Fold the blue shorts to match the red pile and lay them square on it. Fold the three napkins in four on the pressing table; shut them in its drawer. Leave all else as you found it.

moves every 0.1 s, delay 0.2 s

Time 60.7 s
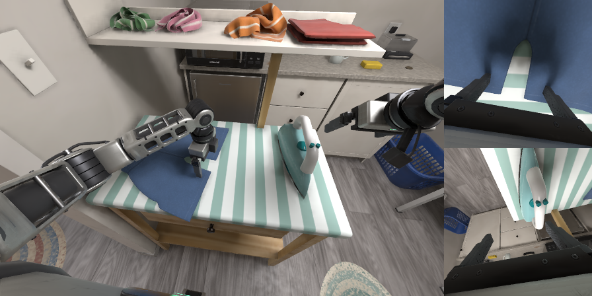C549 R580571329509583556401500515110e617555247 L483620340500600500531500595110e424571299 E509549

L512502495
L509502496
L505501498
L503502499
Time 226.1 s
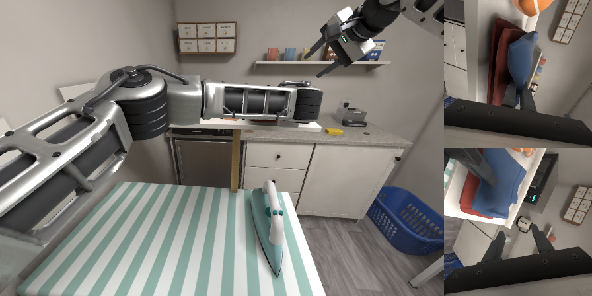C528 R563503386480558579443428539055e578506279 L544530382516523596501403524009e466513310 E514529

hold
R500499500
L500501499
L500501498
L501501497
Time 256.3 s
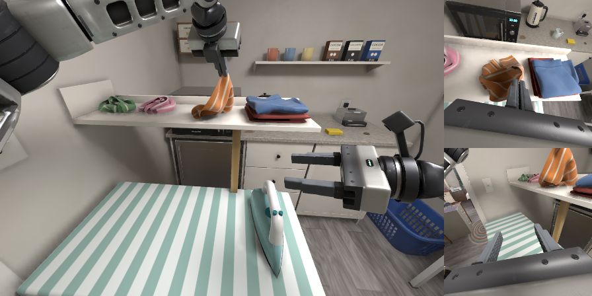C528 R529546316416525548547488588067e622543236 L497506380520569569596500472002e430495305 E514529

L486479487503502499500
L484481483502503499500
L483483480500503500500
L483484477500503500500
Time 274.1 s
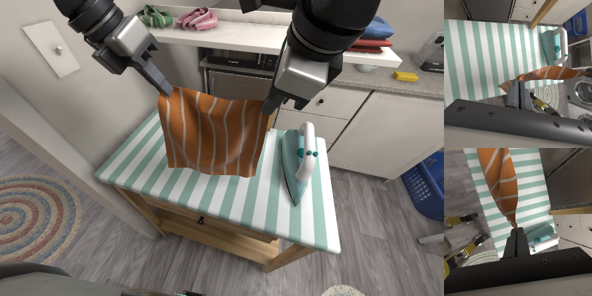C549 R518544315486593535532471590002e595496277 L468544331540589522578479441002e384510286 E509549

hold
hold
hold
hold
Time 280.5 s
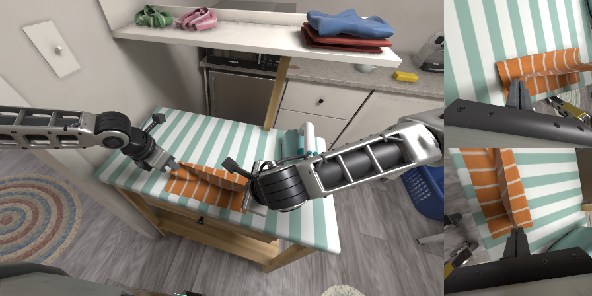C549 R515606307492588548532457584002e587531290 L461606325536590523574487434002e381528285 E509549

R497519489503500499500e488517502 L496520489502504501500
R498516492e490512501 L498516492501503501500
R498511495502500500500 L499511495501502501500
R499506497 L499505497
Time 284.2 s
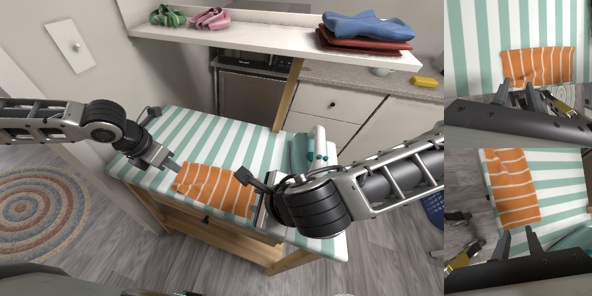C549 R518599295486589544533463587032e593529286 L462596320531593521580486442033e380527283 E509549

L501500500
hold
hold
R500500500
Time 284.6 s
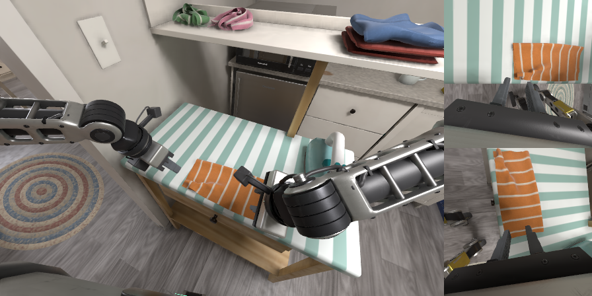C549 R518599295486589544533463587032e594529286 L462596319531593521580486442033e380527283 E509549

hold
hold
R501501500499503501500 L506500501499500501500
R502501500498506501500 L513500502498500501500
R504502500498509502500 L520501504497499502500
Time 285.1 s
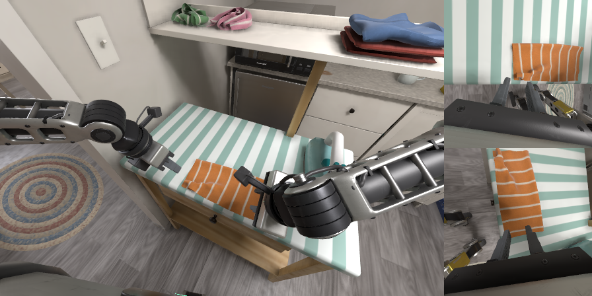C549 R518599295486589544533463587032e594529286 L462596319531593521580486442033e380527283 E509549

R504503499497512503500 L525501504496499503500
R505504498496514503500 L529501504496499504500
R506504499495515503500 L531502505496499504497
R505504500496516503500 L531503504495499503500
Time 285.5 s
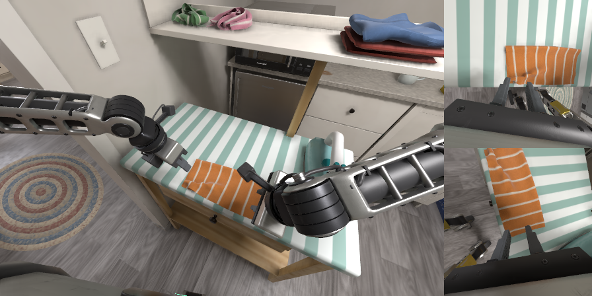C549 R519600295489590542546467583032e594532286 L470597321528595517581486443033e388526293 E509549

R505505499496516503500 L530502503495498503500
R504504499496515503500 L529503503495498504500
R504505499495516504497 L529503503496499504500e536499519
R503505499495516504497 L528504502496499503500e535499516
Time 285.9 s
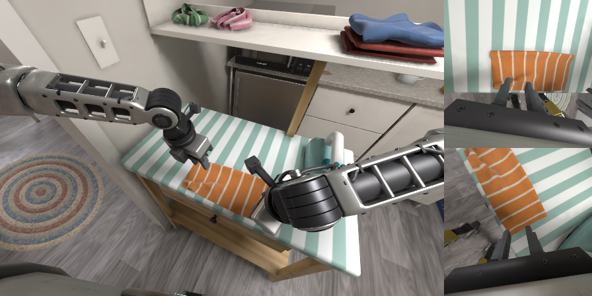C549 R522601295494592538565475571032e595535285 L484598322522597510583486446030e403526305 E509549

R503505500496515503500 L526504501495499503500
R503505500496515503500 L525504500495499503500
R502506499496516504500 L525504500495499504500
R502505500496516504500e501504499 L525504499495499504500
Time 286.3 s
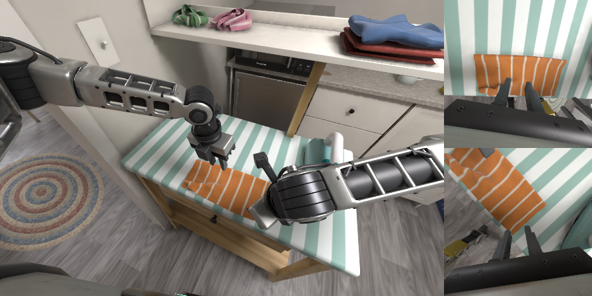C549 R523604295497594533582483555029e595539284 L496600323517599503585487448030e418527312 E509549

R502505500495515503500 L524505498496499503497
R501505500495515503500 L523505497496499503500
R501506500496515503500 L522505496495499504500
R501506500497516503500 L521506495496499504500e528503501
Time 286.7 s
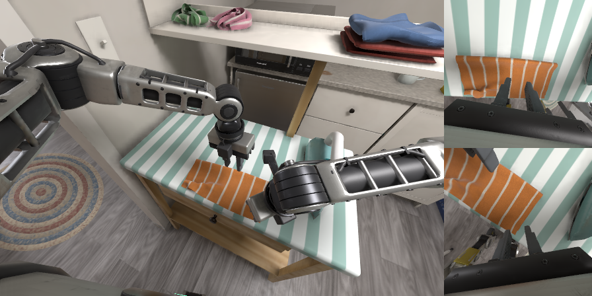C549 R524606294499596527594491534029e596541283 L507602323511599496586489451030e432529316 E509549

R501506500498516502500 L520506495497499504500e529502500
R500506501498516502500 L519507495497499504500
R500506501498516502500 L519509495497499504500
R500506501498516501500 L519509495498499504500
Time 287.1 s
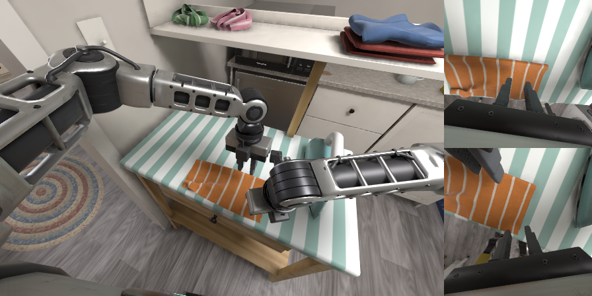C549 R525609294501598522599496511029e595545282 L517604321505599490588491453027e445531316 E509549

R500507501498516501500 L517511495498499504500
R499507502499517501500 L516512495497499504500
R499507502499516501500 L516512494497499504500
R499507502499515501500 L515512494498499504500
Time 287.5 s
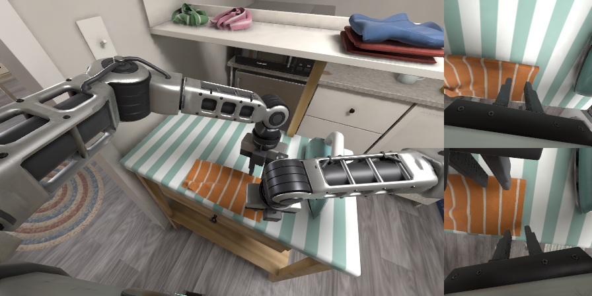C549 R525611295504598518599499486029e594549282 L525608319498599486589495454027e457535314 E509549

R499506501498514501500e496504501 L513511494498499504500
R498505501499511501500 L510509496499499503500
R499503501500507501500 L506506497499499502500
L503503498
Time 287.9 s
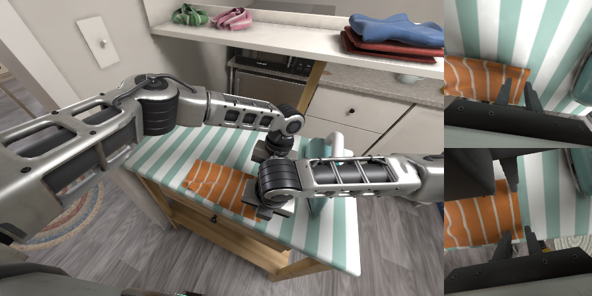C549 R524614296506599514593499463029e592552282 L531613316492598481590499456027e468539311 E509549

R500500500500501500500
hold
hold
R500502500 L500501500
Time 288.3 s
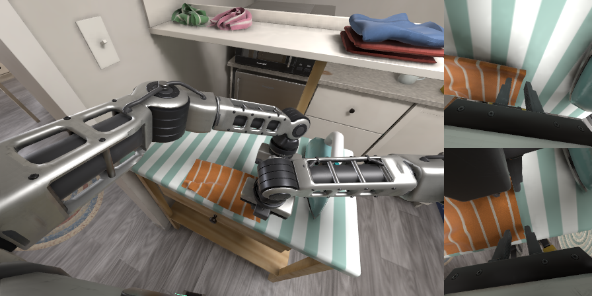C549 R524615296507599514590500457029e592553282 L533615315490598480590500457027e471541309 E509549

R501503500 L500503500
R501505501 L500505500
R501506501 L501506500500501500500
R501506500499500500500 L501506500
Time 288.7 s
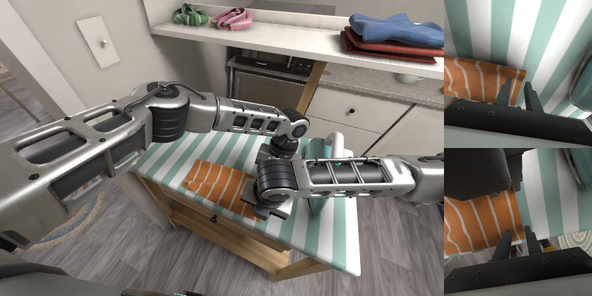C549 R524616296507599514590500457029e592553282 L533616315491598480590500457027e471541309 E509549

R501506500 L501506500
R501506501 L500505500
R501504500 L500504500
hold
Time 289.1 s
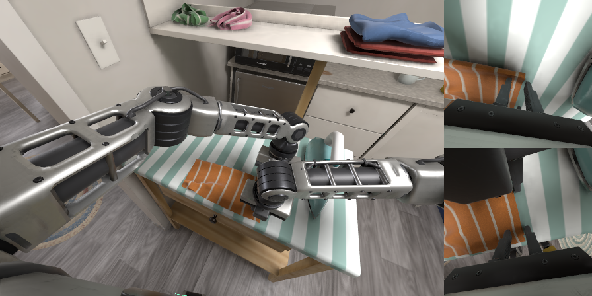C549 R524619296507599513590500456029e592554281 L533618315491598480590500456027e472543308 E509549

hold
hold
R500501501 L500501500
R500502501
R500502500 L500501500
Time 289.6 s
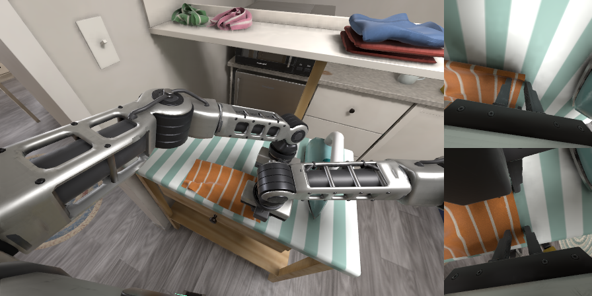C549 R525620296507599513590500457029e592555281 L533619315490598480590500456027e472543308 E509549

R500502500 L500501500
R499502501500500500494 L499502500500500500496
R499503501
R499503501500500500496 L498501501500500500494
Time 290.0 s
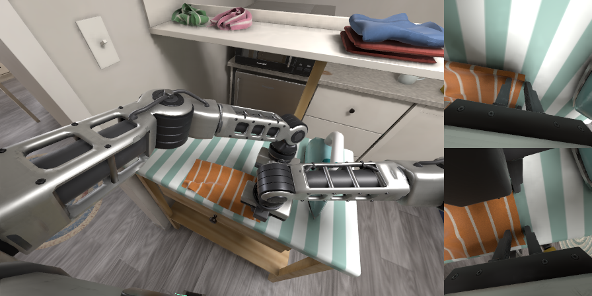C549 R525620296507599513590500457028e592555281 L533620315490598480590500456026e472544308 E509549

R498503501 L498501501
R498503501500500500494 L498501501500500500496
R498503501 L498502501
R498503501500501500496 L497502501500500500496
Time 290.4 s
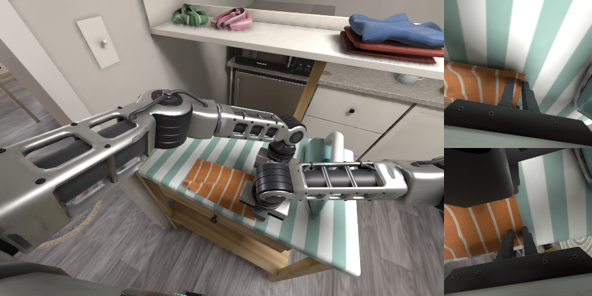C549 R524621297506599513590500457013e591555281 L533620315490598481590500456013e472544308 E509549

R498503501 L497501502
R498502501500500500497 L498502502500500500497
R498502501 L498502501
R498503501 L497502501
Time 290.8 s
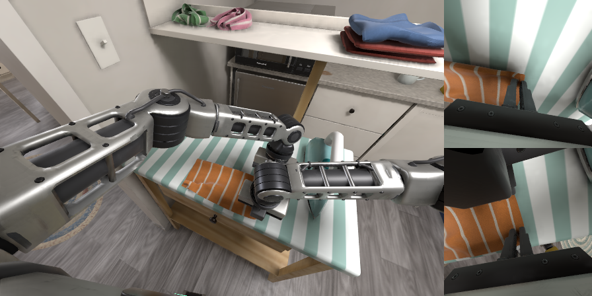C549 R523621297506599513590500456002e591556282 L532620316491598481590500456004e471544309 E509549

R498503501 L497502502
R498503501
R499502501
hold
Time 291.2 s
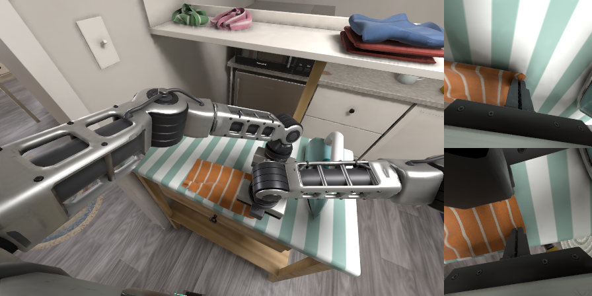C549 R522621298506599514590500456002e590556282 L531620316491598481590500456003e470544309 E509549

R500503500
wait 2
R499501500 L498501501
R499499500 L498499501
R499496501 L498496502
R499493501 L498493502
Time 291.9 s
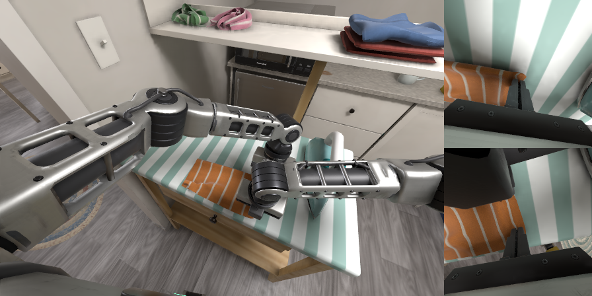C549 R522620298506599513590500456002e589556282 L530620316491598481590500456003e470544309 E509549

R498491500 L498491501500499500495
R498490500499500499500 L499490501
R498491500 L499490502
R498492500 L498492502
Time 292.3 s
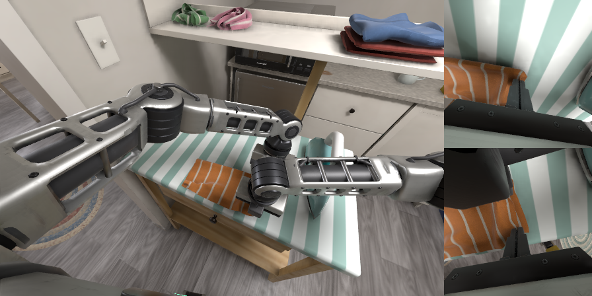C549 R521617298506599513590500456002e589555283 L530617316491598480590500457001e468542310 E509549

R498494500 L498494501
R498496500 L499496501
R499498500 L500498501
R500499500
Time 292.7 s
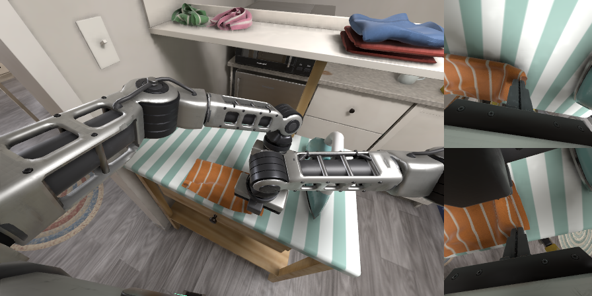C549 R521614298507599513590499456002e588554284 L529614317491598480590500457001e467540311 E509549

hold
hold
R500504500 L501503500
R500507499 L502506499
R501509498 L504509499
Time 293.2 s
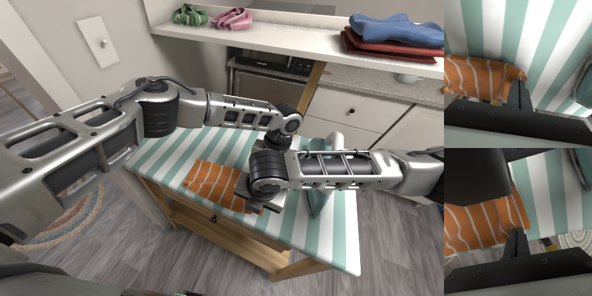C549 R520614298507599513590499456002e588553284 L529613317491598480590500457001e467540311 E509549

R502510498501500501504 L504510499
R504509498 L503508499
R505507497500500500528 L502505499
R507503496 L501503499
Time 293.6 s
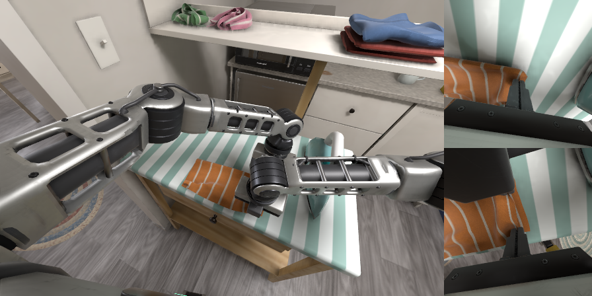C549 R521618298506599513590500456003e589555283 L530617317491598480590500457001e469542310 E509549

R509500496
R506497498 L500500500500500501500
R502495499 L500500500
R500491501
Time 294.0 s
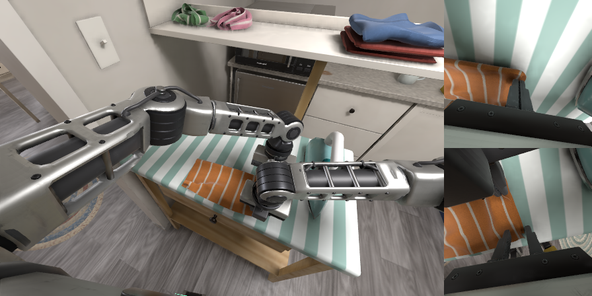C549 R524619296507599513590500456030e591556281 L531618316491598481590500457001e469543309 E509549

R499488501
R499489500e500492504
R499492500
hold
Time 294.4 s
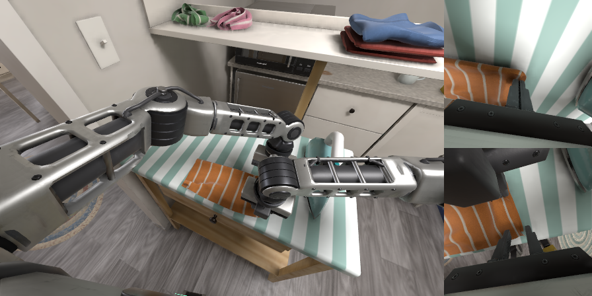C549 R524615296507599513590500456030e592554281 L531618316490598480590501457001e470543309 E509549

hold
R500500500
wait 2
R497500502
R494500504
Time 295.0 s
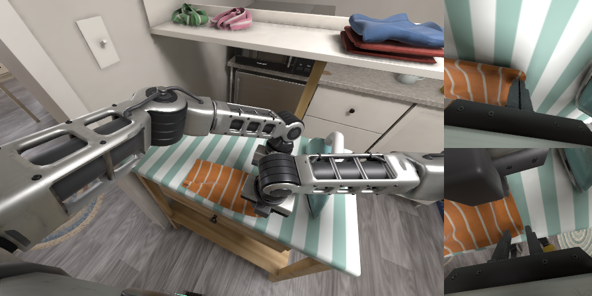C549 R524613296507599513590500456030e592552282 L531618316490598480590501457001e470543309 E509549

R491501506
R490502506500499501496
R492503505
R494505504
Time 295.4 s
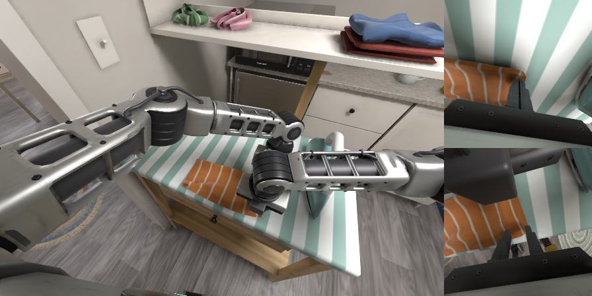C549 R521613298507599513590500456030e590553284 L531618316490598480590501457001e470543309 E509549

R497507503
R500509501
R502509499
R504508498
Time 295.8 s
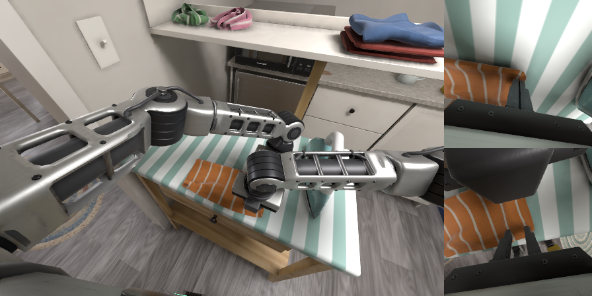C549 R519616300506599513590500457026e587554284 L531618316490598480590501457001e470543309 E509549

R504506498
R504504498
hold
hold
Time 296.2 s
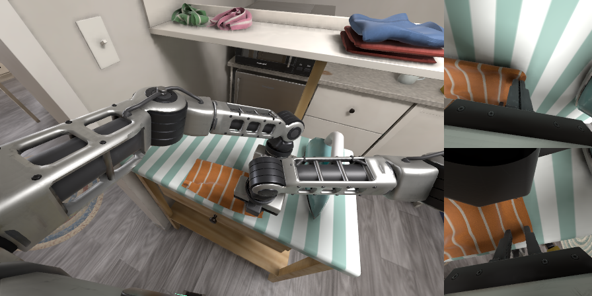C549 R520619299506599513590501457026e588556283 L531618316490598480590501457001e470543309 E509549

R500500500
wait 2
R500502500
R500503501
R500504501
R500504500
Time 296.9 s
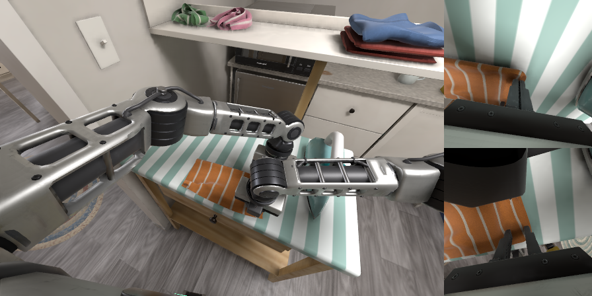C549 R521620299506599513590501457026e589556283 L531618316490598480590501457001e470543309 E509549

R500503500
R500504500500500500495
hold
R499504501500500500496
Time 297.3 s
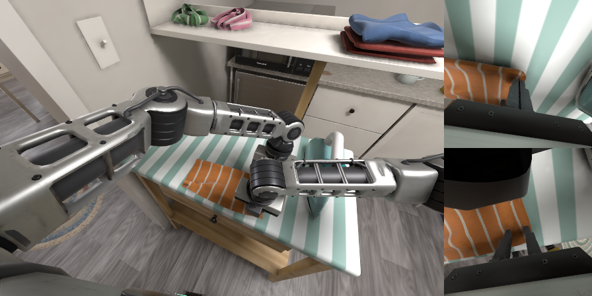C549 R521621299506599514590501457027e589556283 L531618316490598481590501457001e470543309 E509549

R498504501
R498503501500500500495
R498503501
R498503501500500500496
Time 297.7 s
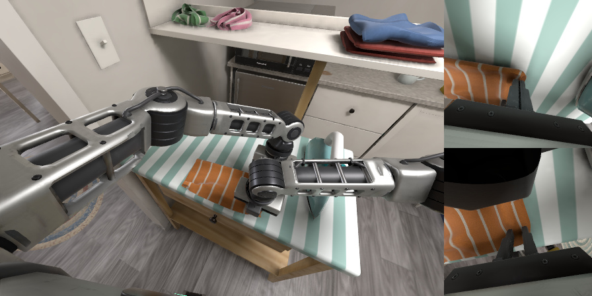C549 R521621299506599514590500457019e588556283 L531618316490598481590501457001e470543309 E509549

hold
R498503501500500500497
hold
R498503500500501500497
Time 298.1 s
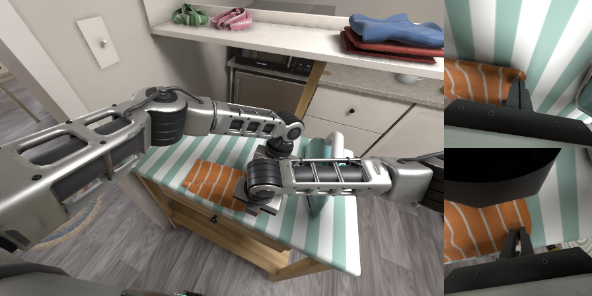C549 R520620300506599514590500457011e587557283 L531618316490598480590501457001e470543309 E509549

R498503500
R498504501
hold
R498504501
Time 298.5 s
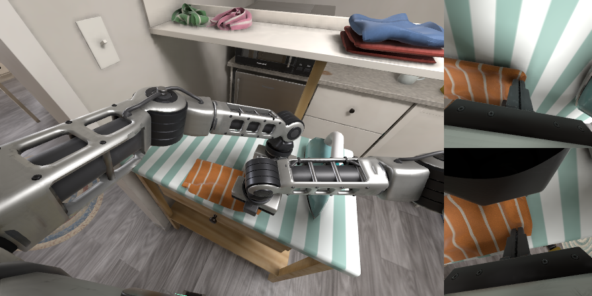C549 R519620300507599514590500456002e586557284 L531618316490598481590501457001e470543309 E509549

hold
R499503500
hold
hold
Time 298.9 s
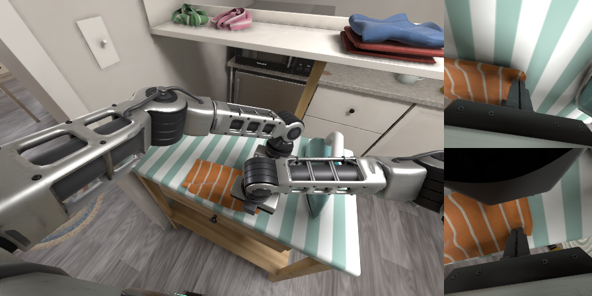C549 R518620301507599514590500456002e586557284 L531618316490598481590501457001e470543309 E509549

hold
R500501499 L500499500
R501499499 L500498501
R502497500 L501497501500500499500
R502495501500499501500 L501497501
R503497501 L501498502
R504499502500500500500 L501499504
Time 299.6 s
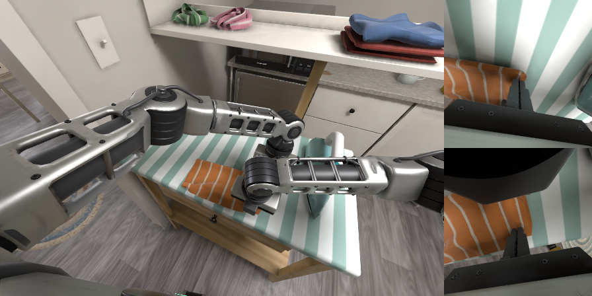C549 R519620300507599514590500456002e586557284 L531617316490598480590500457001e469543309 E509549

R504500504 L502500504
R504500506 L502501505
R505500506 L503501506
R505500506 L503501506
